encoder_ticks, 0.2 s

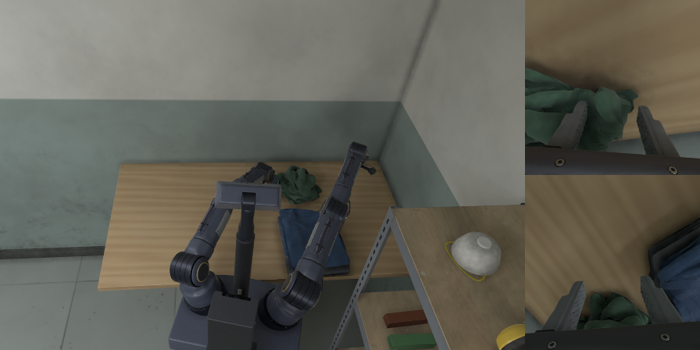R joints 8 70 -6 3 -15 94 -88, 707 -362 212, 15 -4 -99, -95 26 -15, 60. L joints -15 84 -5 31 -17 37 4, 786 -4 45, 54 -17 -83, 30 95 0, 55. Torso joints 517. Base. Camera -771 -99 1603, 71 7 -70, 17 -98 8
2136,2844,1978,2080,1881,3122,1045,60,1881,3001,1993,2397,1849,2466,2089,55,517,0,0,2048

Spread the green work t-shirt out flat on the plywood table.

2136,2844,1978,2081,1881,3122,1045,60,1880,3000,1992,2399,1849,2466,2090,15,517,0,0,2048
